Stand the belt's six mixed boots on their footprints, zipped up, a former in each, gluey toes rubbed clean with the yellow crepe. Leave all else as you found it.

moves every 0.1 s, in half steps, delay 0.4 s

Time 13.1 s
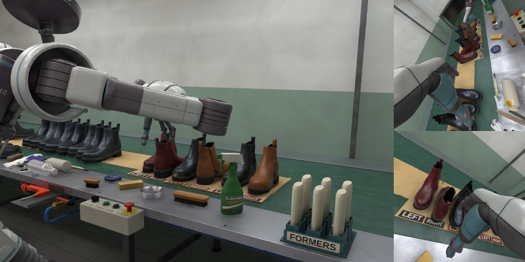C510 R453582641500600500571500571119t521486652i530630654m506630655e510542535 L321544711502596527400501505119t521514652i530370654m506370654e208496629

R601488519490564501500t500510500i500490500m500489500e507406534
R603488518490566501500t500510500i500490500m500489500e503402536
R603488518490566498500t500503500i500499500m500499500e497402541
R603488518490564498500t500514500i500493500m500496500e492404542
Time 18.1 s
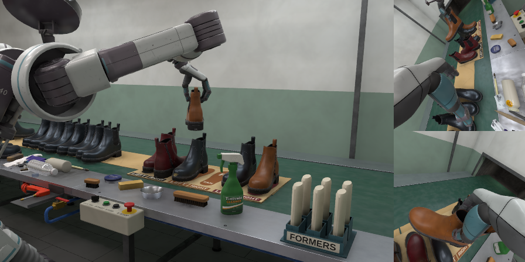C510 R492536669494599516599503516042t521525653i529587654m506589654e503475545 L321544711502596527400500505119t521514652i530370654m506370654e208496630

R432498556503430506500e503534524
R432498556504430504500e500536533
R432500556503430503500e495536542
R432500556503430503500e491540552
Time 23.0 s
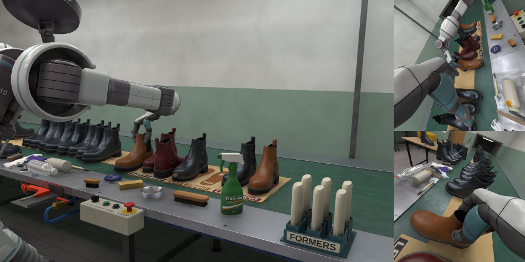C510 R421597723489597478416502554046t521522653i531588655m506590654e460535613 L321544711502596527400500505119t521514652i530370654m506370654e208496629

R510398488501500499500t500491500i499511500m500511500e532442487
R537418455504500496500i499508500m500507500e574456451
R564452422507498493500m500503500e607474416
R584484399509498492500e621488395
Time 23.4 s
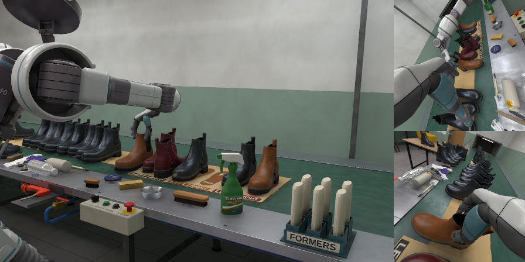C510 R421589723489597478416502554057t521518653i531595655m506597654e462529613 L321544711502596527400501505119t521514652i530370654m506370654e208496629

R588490395510498493500e613492386
R587498394510498493500e602496383
R583498398509498492500e587496385
R575502404509498492500e573496393
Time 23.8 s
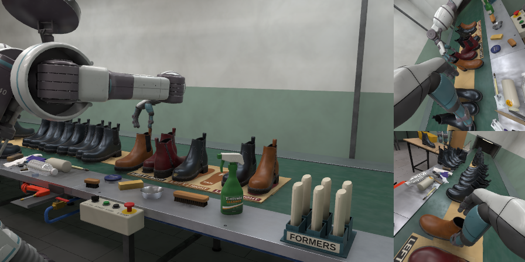C510 R429574712493598482416504554073t521511653i530604655m506605654e480522598 L321544711502596527400501505119t521514652i530370654m506370654e208496629

R568502414507498493500e558498404
R557500432506498495500e542498421
R544500447503500494500e530498438
R529502463e519498458
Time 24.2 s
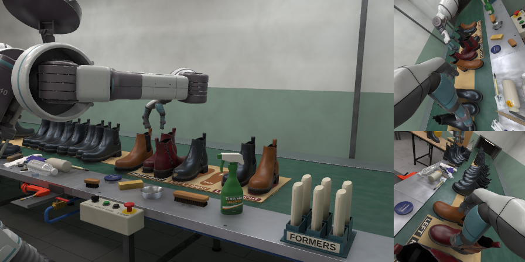C510 R447573691500600491416505553074t521510653i530604655m506605654e499521574 L321544711502596527400501505119t521514652i530370654m506370654e208496629

R518502475500500497500
R509500489
R504500496
hold
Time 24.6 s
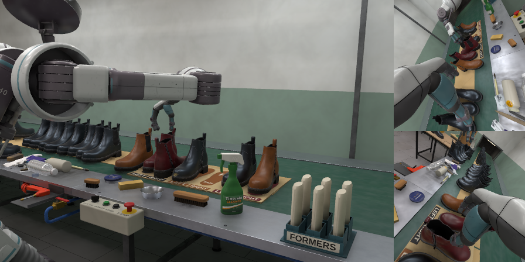C510 R458573678505600495416506553074t521510653i530604655m506605654e505520560 L321543711502596527400501505119t521514652i530370654m506370654e208496629

hold
R501526501t500502500i500499500m500498500
R503554500t500506500i500495500m500495500
R501580499500498500500t500509500i500492500m500492500e497540500
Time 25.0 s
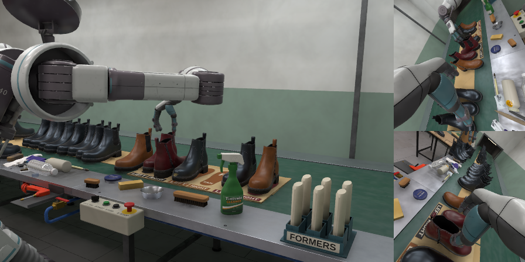C510 R460573676506600496416507553074t521510653i530604655m506605654e506520558 L321544711502596527400501505119t521514652i530370654m506370654e208496629

R503584500t500511500i500490500m500490500e497538497
R503578500t500511500i500489500m500489500e497536497
R503562500t500510500i500489500m500489500e497532497
R501544499501500501500t500509500i500494500m500490500e497522497
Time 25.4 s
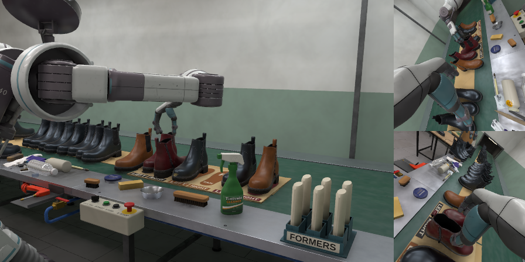C510 R460580676505600495416507553067t521514653i530602655m506602654e506525558 L321544711502596527400501505119t521514652i530370654m506370654e208496629

R501528499t500497500i500499500m500495500
R501518499t501505499i500494499m500499500
Rt502518496i500486497m500496498
Rt503532492i500478495m501491497
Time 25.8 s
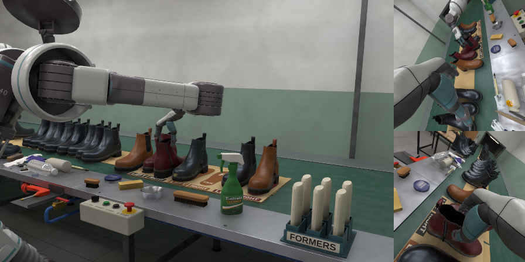C510 R460595676505600496415507553045t521524654i530591655m506588654e505531558 L321544711502596527400500505119t521514652i530370654m506370654e208496629

Rt504536490i500476493m501489496
Ri500475493m501488496
hold
R500500497503500497500
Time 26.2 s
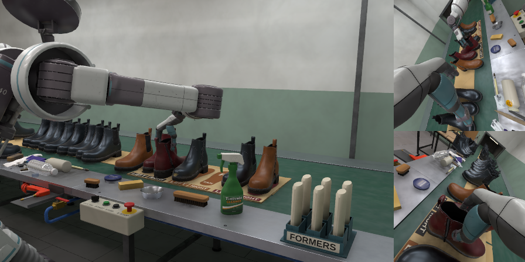C510 R460597676505600496415506553044t521524653i530590655m506587654e505533558 L321544711502596527400501505119t521514652i530370654m506370654e208496629

R499482496512500492500
R499456493523498487500
R497418494536498483500e527462440
R495390491539500483500e527450438
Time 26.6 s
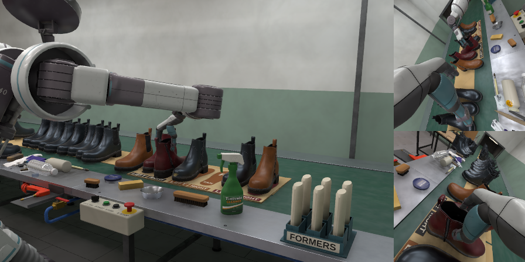C510 R460597676505600497415506553043t521525653i531590655m506587654e505533557 L321544711502596527400501505119t521514652i530370654m506370654e208496629

R495368494527500489500e519442458
R499360499e508438488
R500358503503500500500e501434501
R501362504500506500500m500491497e498430504
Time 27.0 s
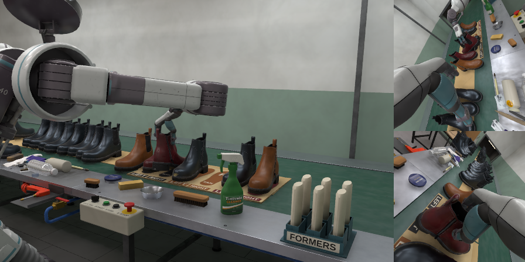C510 R461584676516597518416504554041t521525653i531589655m506585654e509526547 L321544711502596527400501505119t521514652i530370654m506370654e209496630

R502364509500520500500e495420507
R505374512500534500500e494418503
R509408516500550500500e493426501
R512444519500562500500e490432504
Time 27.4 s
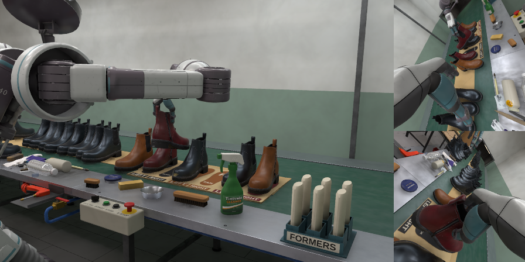C510 R461556676518596523417502555041t521525653i531589655m506585654e510513545 L321544712502596527400501505119t521514652i530370654m506370654e208496629

R512478522499566499500e487440512
R513488523501566499500e485448516
R512498522501568499500e482458527
R513498520500568497500e477458537
